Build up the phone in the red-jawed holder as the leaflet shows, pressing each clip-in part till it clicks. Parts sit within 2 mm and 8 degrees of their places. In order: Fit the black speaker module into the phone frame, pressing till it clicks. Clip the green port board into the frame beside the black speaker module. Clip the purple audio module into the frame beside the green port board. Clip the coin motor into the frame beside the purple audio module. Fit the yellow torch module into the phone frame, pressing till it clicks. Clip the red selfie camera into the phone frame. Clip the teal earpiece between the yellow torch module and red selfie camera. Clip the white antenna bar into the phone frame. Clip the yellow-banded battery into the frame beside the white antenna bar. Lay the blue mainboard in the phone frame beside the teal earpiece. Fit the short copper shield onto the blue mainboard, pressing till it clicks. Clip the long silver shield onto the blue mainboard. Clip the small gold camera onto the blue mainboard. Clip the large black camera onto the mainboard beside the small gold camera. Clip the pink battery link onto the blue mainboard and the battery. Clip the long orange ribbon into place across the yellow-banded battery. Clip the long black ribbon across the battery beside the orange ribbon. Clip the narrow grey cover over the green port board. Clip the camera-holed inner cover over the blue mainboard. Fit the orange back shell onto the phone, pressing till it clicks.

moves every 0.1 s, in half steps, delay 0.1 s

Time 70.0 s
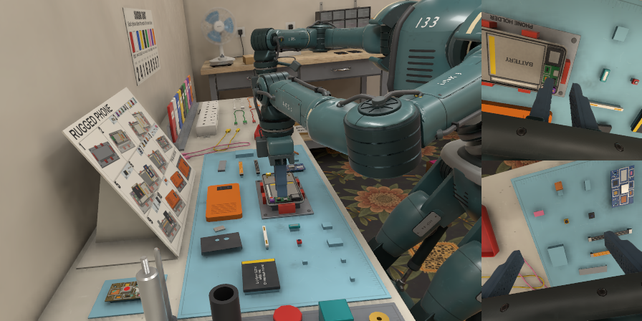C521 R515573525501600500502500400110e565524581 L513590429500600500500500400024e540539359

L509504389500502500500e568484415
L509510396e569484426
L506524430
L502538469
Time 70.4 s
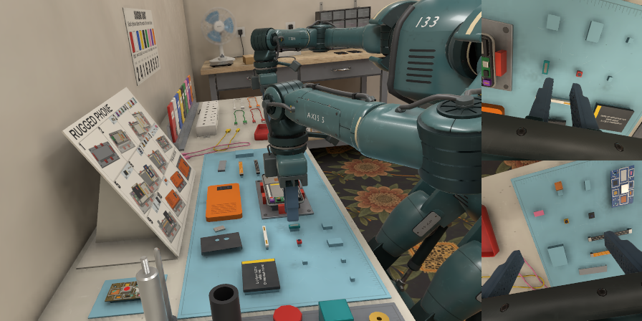C521 R515573525501600500502500400110e565523581 L515592403500600501500501400024e557537339

L501528492
hold
L500500500
hold
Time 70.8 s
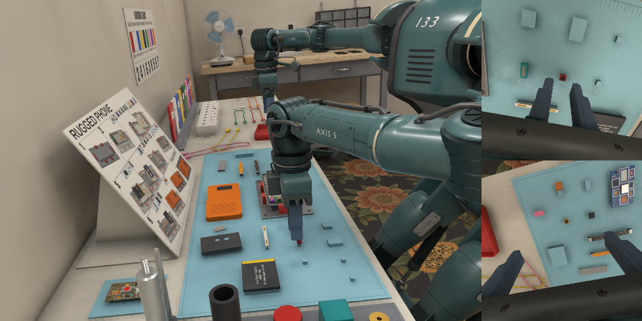C521 R515573525501600500502500400110e565523581 L516596401500600500499500400024e558538339

hold
hold
L500512500
L500524500
L500524500
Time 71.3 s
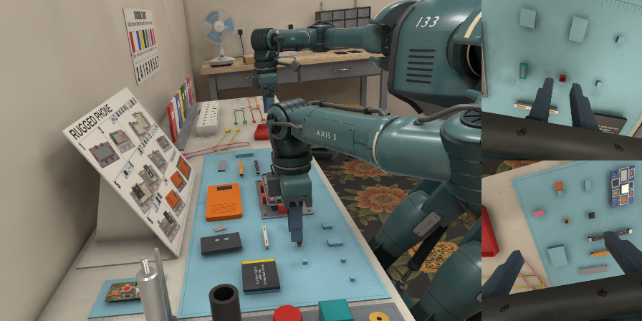C521 R515573525501600500502500400110e565523581 L516598401501600500499500400024e557539339

L500514500
hold
L500502500
L500500500500498500484
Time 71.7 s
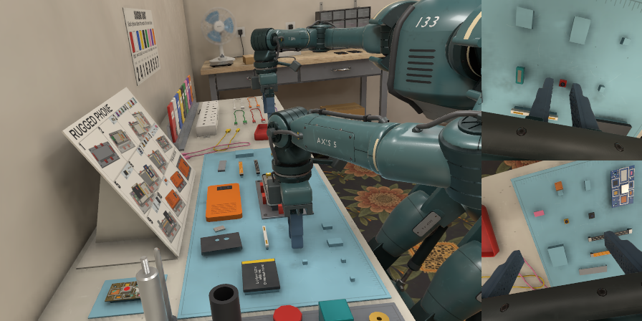C521 R515573525501600500502500400110e565523581 L516600401500600500499500400024e558540339

hold
L500500500
hold
hold
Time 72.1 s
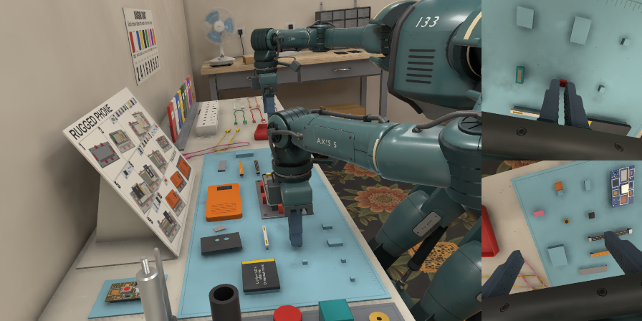C521 R515573525501600500502500400110e565523581 L516601401500600500500500400009e558540339

hold
L500490500
L501478503
L501456517
L500442538
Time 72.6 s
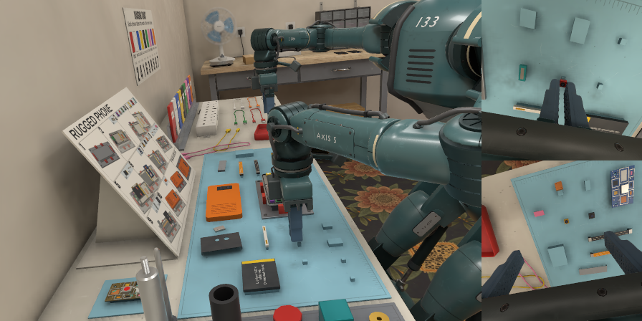C521 R515573525501600500502500400110e565523581 L516597402501600500500500400009e558539339

L501458572
L503484600e436502565
L505498613e433508581
L504500615e436506591
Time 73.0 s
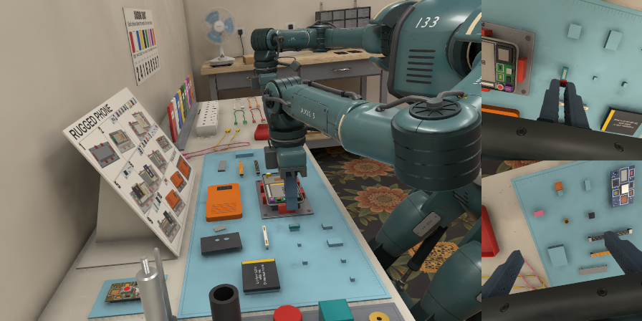C521 R515573525501600500502500400110e565524581 L516590419500600500500500400009e548538348

L504500615
L504500615500498500500
L504500615
L504500615
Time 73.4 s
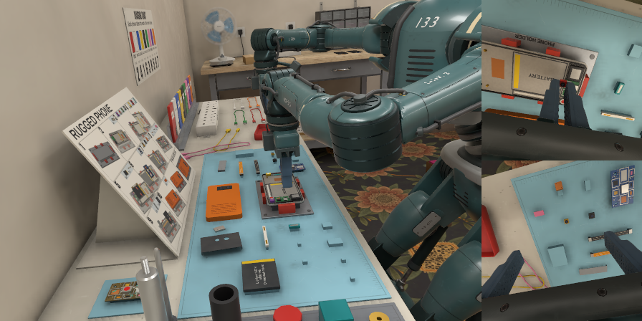C521 R515573525501600500502500400110e565523581 L517590447501600499501499400009e533540375

L504500615
L504504609
L503512579
L501520547
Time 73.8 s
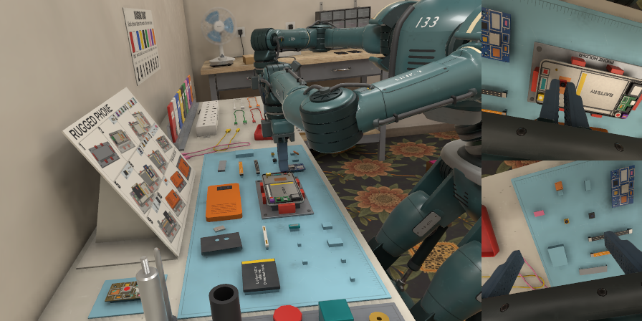C521 R515573525501600500502500400110e565523581 L518591469501600499501499400009e530541396

L499516521
hold
hold
hold
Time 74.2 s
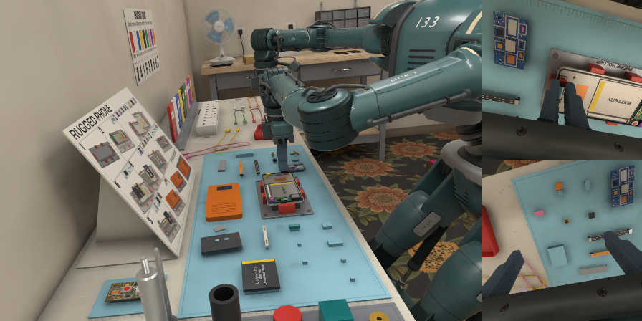C521 R515573525501600500502500400110e565523581 L518593472500600499501499400009e530542399

L498506499
L498510499
L500510500
L500508500
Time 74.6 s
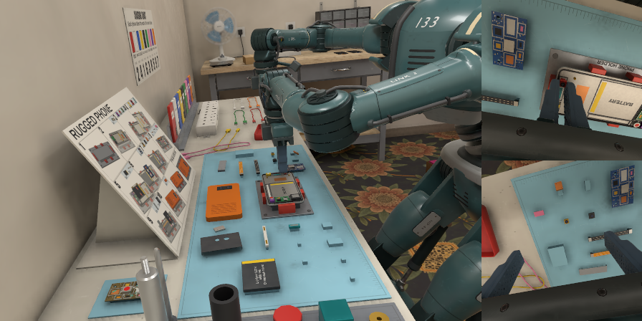C521 R515573525501600500502500400110e565524581 L518594472500600500501500400009e530543398

L500506500
L500504500500498500504
hold
L500500500500500500500
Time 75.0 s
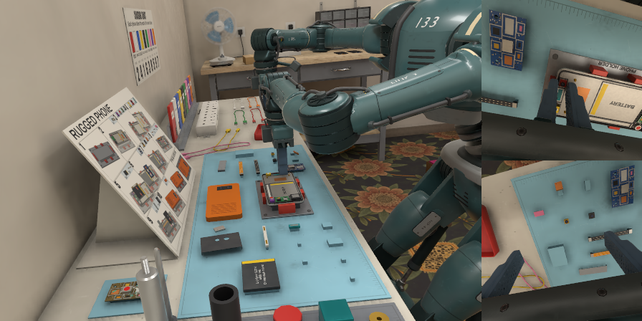C521 R515573525501600500502500400110e565523581 L518595472500600500502500400013e530544398

hold
hold
L500492500
L500486500500500500488
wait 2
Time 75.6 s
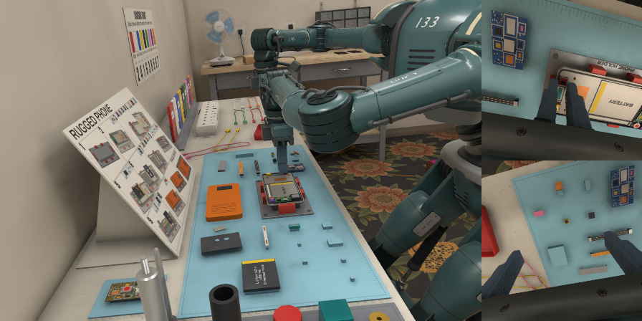C521 R515573525501600500502500400110e565523581 L518594472500600500502500400007e530543398

hold
L502500501
L504502499e499494497
L506504500
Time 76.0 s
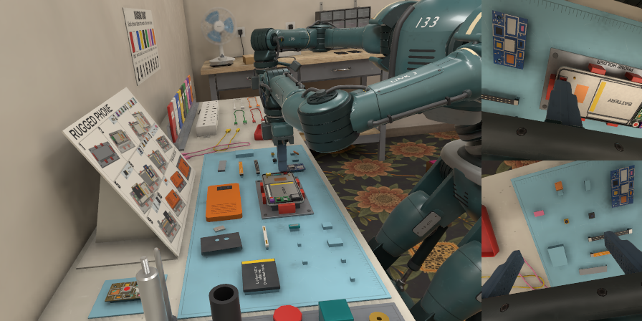C521 R515573525501600500502500400110e565523581 L518594472500600500502500400000e530543398

L504504499
hold
L500502500
L500504500
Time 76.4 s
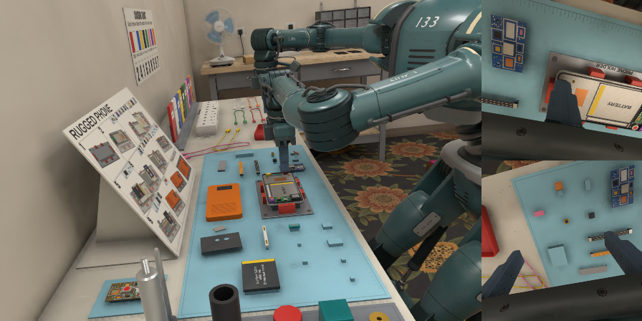C521 R515573525501600500502500400110e565523581 L519594472500600500502500400000e530543398

L500504500
L500504500
hold
hold
L500496500
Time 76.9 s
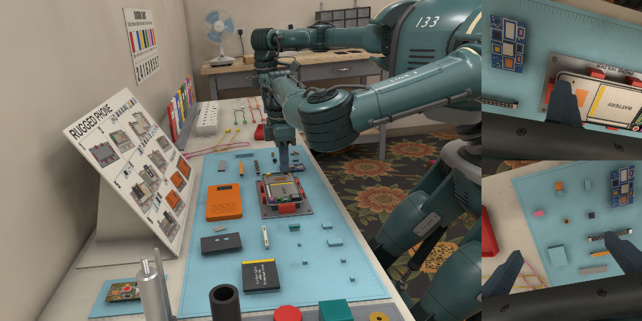C521 R515573525501600500502500400110e565523581 L519595472500600500502500400000e530543398

L499486496
L497476470
L497474440500500500524
L497484413
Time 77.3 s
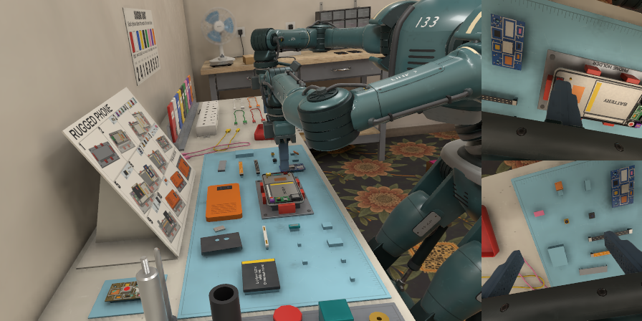C521 R515573525501600500502500400110e565523581 L519591468500600500502500400000e530541392

L496494398
L496500391
L497502389e532490397
L495500389
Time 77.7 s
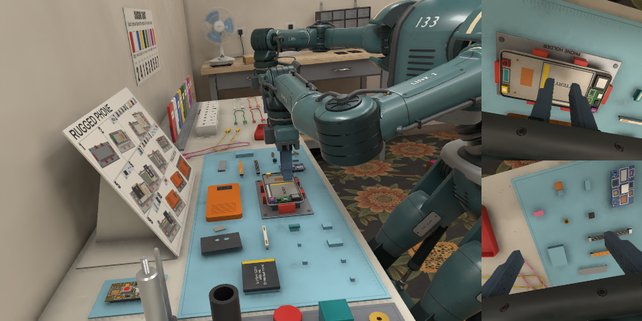C521 R515573525501600500502500400110e565523581 L518590445500600500502500400024e535541370

L495500389
L496504391
L496510398
L497526432
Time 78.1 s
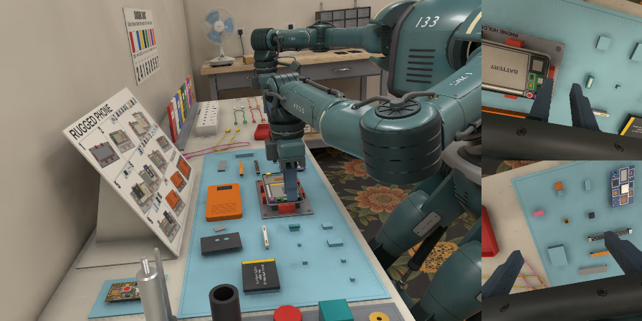C521 R515573525501600500502500400110e565523581 L517590421500600500502500400024e547539350

L499536470
L499526491
hold
L500502500
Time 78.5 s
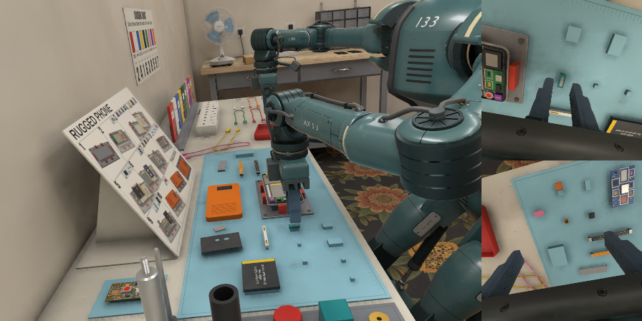C521 R515573525501600500502500400110e565523581 L517596415501600500502500400024e549541347

hold
hold
hold
L500512500
L500524500500502500500
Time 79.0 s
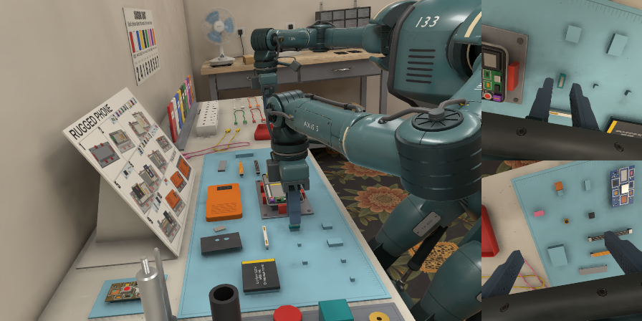C521 R515573525501600500502500400110e565523581 L517596415500600500502500400024e549541348

L502522501
L500514500
hold
L500502500
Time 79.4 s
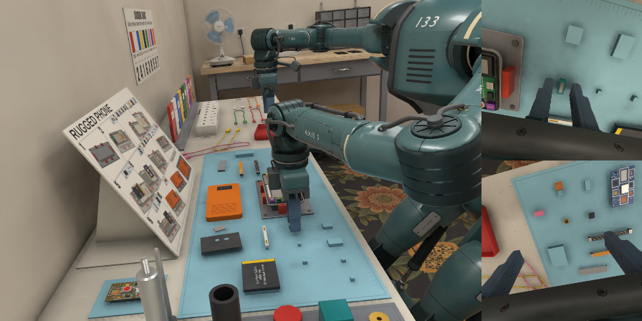C521 R515573525501600500502500400110e565523581 L517600415501600500501500400024e550543348

L502500501500500500484
hold
L500500500
hold
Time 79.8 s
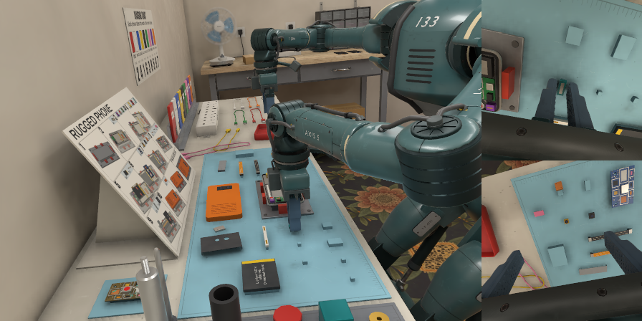C521 R515573525501600500502500400110e565523581 L517600415501600500501500400011e550543348

hold
hold
L500490500
L499478504
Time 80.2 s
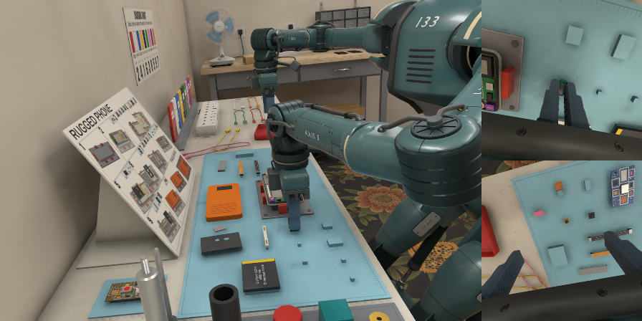C521 R515573525501600500502500400110e565523581 L517600415501600500501500400009e550543348

L499458516
L499444535e474476521
L496458568e457484549
L495482597e445498579
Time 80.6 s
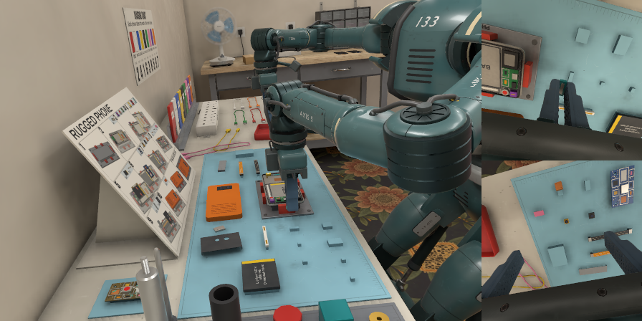C521 R515573525501600500502500400110e565523581 L516590423500600500501500400009e544539354

L495498612e446508594
L496500614e452508600
L496500614e460504603
L495500612e468500603
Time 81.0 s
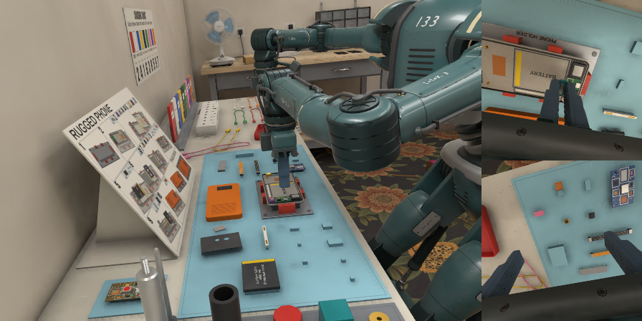C521 R515573525501600500502500400110e565523581 L515590448501600499501499400009e533540375

L495500612e476498604
L496502608
L496512581
L497520547501498503500
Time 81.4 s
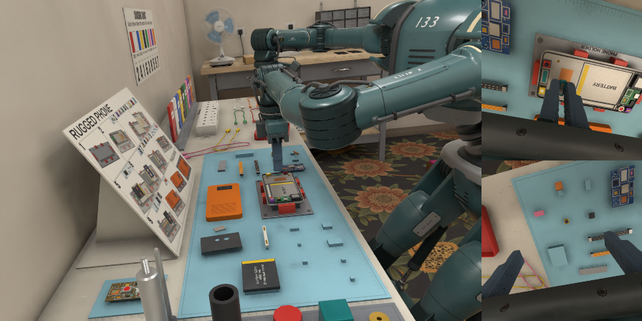C521 R515573525501600500502500400110e565523581 L515591470501600499501499400009e529540397

L498516520
L498506506502500501500
L500500500
hold
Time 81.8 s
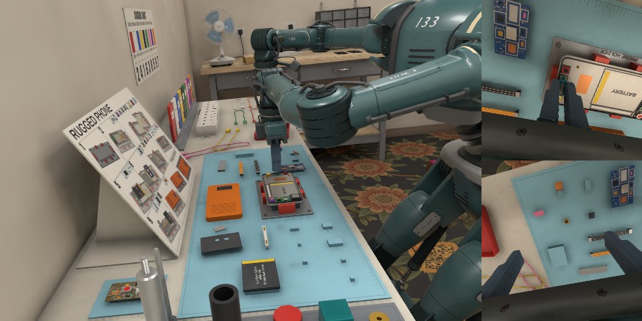C521 R515573525501600500502500400110e565523581 L514593472500600500502500400009e530541399

hold
L501506498
L501510498
L500510500
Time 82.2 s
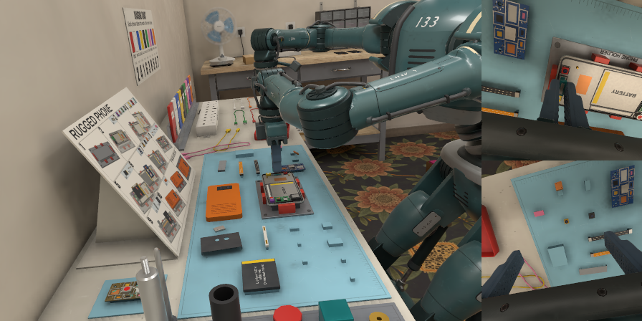C521 R515573525501600500502500400110e565523581 L514594472500600500501500400009e530542399

L500508500
L502506501
L500504500500500500504
hold
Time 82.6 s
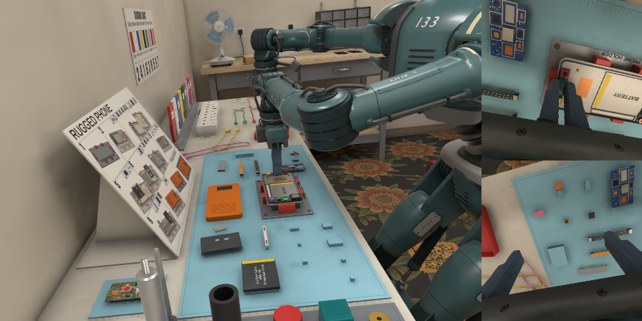C521 R515573525501600500502500400110e565523581 L514595472500600500501500400009e530543399

hold
hold
L500494500
L500488500500500500488
L500490500
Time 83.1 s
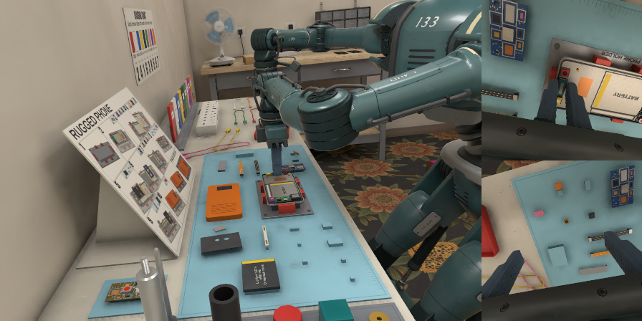C521 R515573525501600500502500400110e565523581 L514595472500600500501500400012e530543399

L500496500
hold
hold
L500502500
L500504500
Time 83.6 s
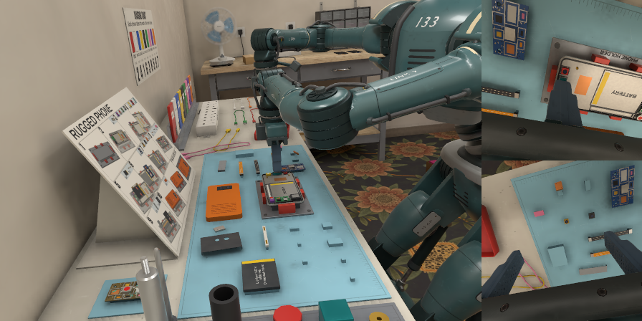C521 R515573525501600500502500400110e565523581 L514594472500600500501500400000e530542399

L498506499
hold
L500502500
L500504500
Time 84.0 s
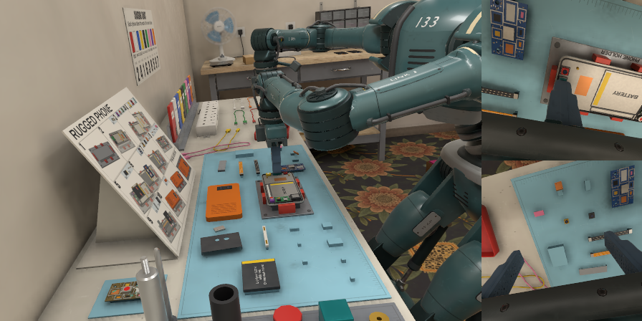C521 R515573525501600500502500400110e565523581 L514594472500600500501500400000e530542399

L500504500
L500504500
hold
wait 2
L500492500
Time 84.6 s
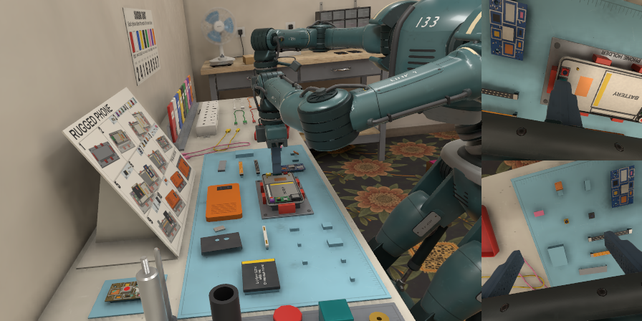C521 R515573525501600500502500400110e565523581 L514595472500600500501500400000e530543399

L500482494500496500500
L493476464500472500500
L484476427500446500521
L479486398500430500500e509496408
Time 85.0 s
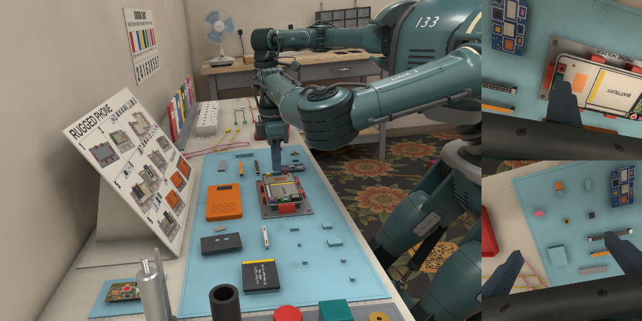C521 R515573525501600500502500400110e565523581 L513591467500600500516500401000e530542391

L479496386500422500500
L478500381500418500500
L478502383501418498500
L476500382499420497500
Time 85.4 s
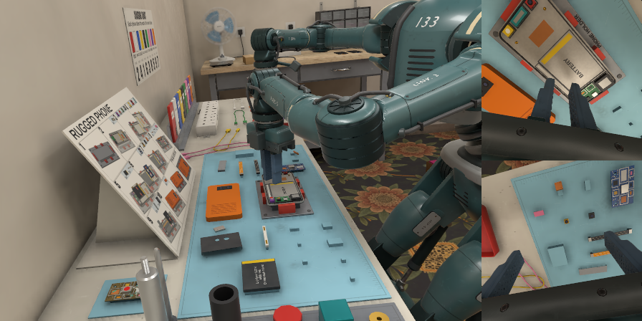C521 R515573525501600500502500400110e565523581 L508590442500600500568500427021e536543369

L476500381498420499500
L478502383500420500500e545494422
L480508388500422500500e546494431
L485524424500444500500e533504458
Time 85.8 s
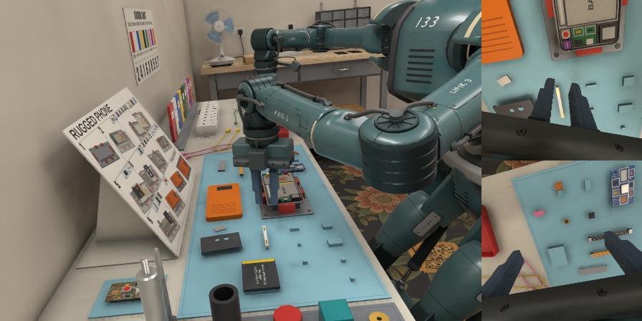C521 R515573525501600500502500400110e565523581 L503590416500600500598500479021e546542352

L492540461498468499500
L498530487498486499500
hold
L500500500
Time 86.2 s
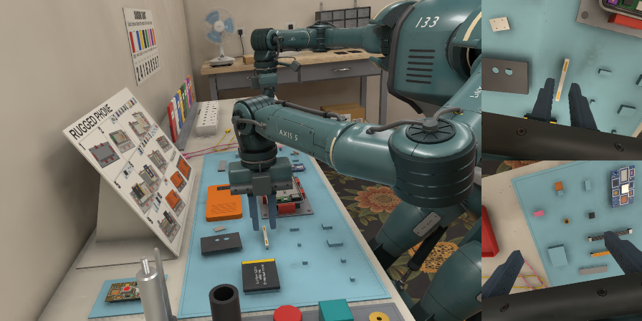C521 R515573525501600500502500400110e565523581 L502596408501600500600499502021e548544350

hold
hold
hold
L499514502
L499524502
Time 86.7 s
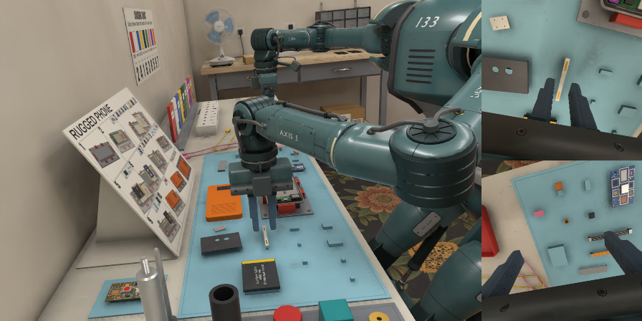C521 R515573525501600500502500400110e565523581 L502597408500600500600500501021e548545350

L502522501
L502514501
hold
hold
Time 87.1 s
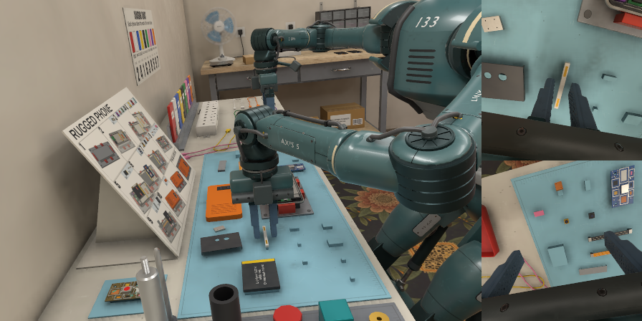C521 R515573525501600500502500400110e565523581 L502600409501600500600499501021e549546350

L498500499500498500486
hold
L500500500
hold
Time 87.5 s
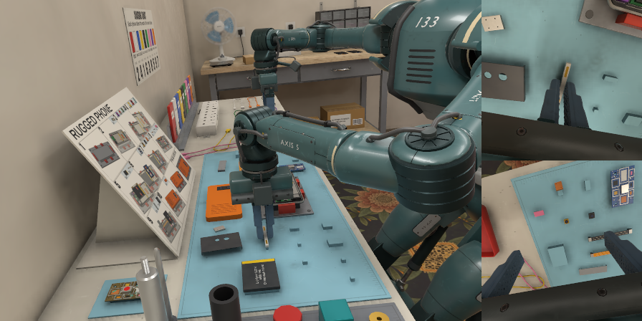C521 R515573525501600500502500400110e565523581 L502600409501600500600499502006e549546350

hold
hold
L500492500
L499480502
L501458511
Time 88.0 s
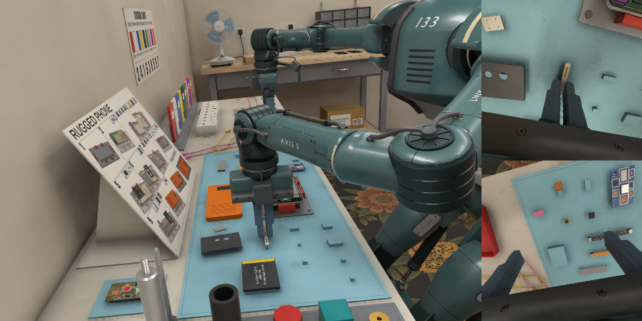C521 R515573525501600500502500400110e565523581 L502599409501600500600499502006e548546350

L504444527
L507456561
L512480592e458496558
L513496607
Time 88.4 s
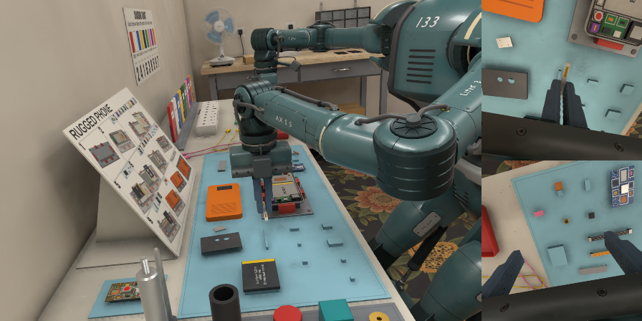C521 R515573525501600500502500400110e565523581 L503590418500600500600500502006e545544354

L513500607
L513500607
L513502601
L509512575
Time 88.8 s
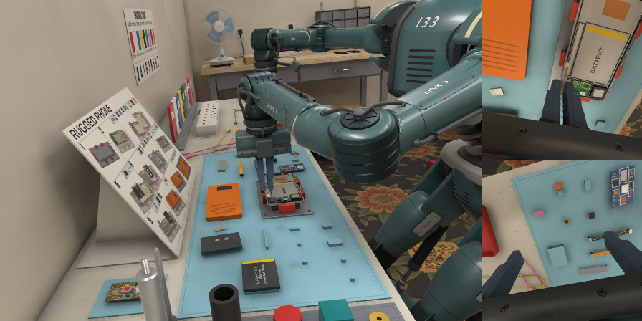C521 R515573525501600500502500400110e565523581 L506590442501600499600499502006e536545371

L505520542
L503516518
hold
hold
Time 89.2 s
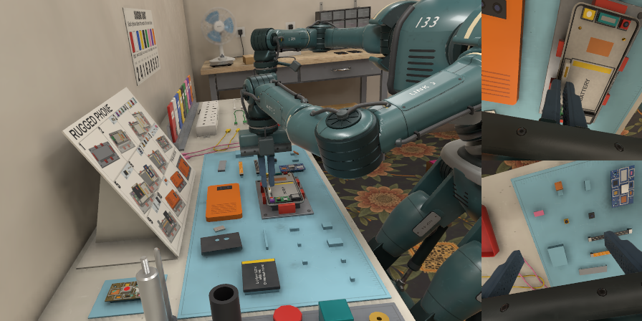C521 R515573525501600500502500400110e565523581 L507593450500600500600500502006e533547381

hold
L500500500
hold
L500504500
L500510500500502500500
L500512500
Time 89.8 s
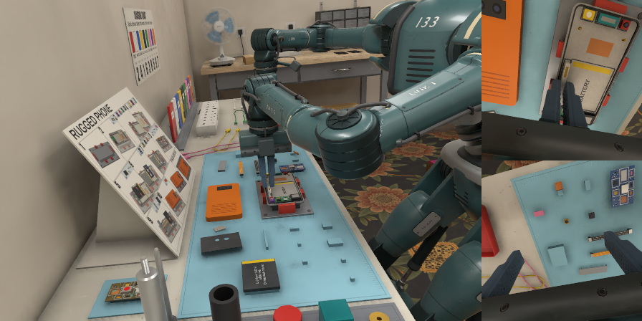C521 R515573525501600500502500400110e565523581 L507594450500600500600500501006e534547381

L500508500
L500506500
L500504500500500500504
hold
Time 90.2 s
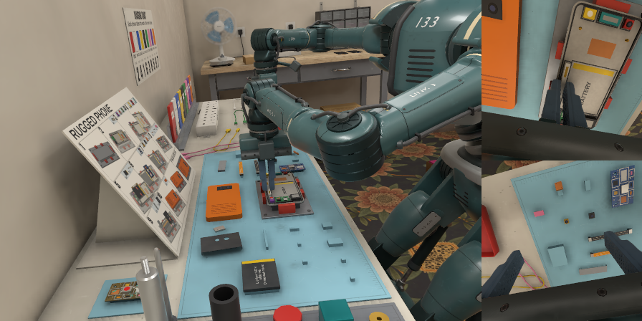C521 R515573525501600500502500400110e565523581 L507595450501600500600499501007e534548381

hold
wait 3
L500494500
L500488500500500500491e496488499
hold
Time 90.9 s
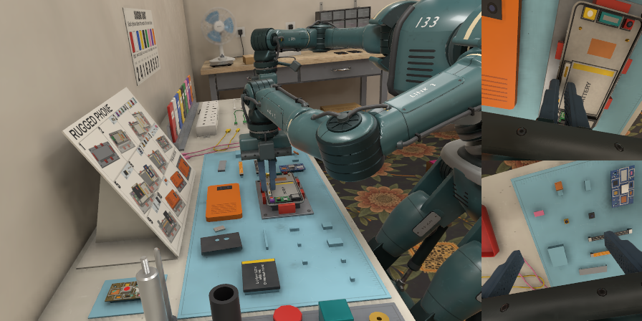C521 R515573525501600500502500400110e565523581 L507594450501600500600499501008e533547380

hold
hold
hold
L501502498499500502500
L501504498
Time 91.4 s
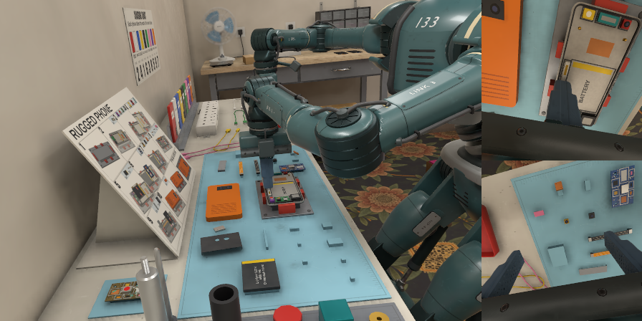C521 R515573525501600500502500400110e565523581 L507594450500600500600500501000e533547380

hold
L498502499
L498504499
L500504500
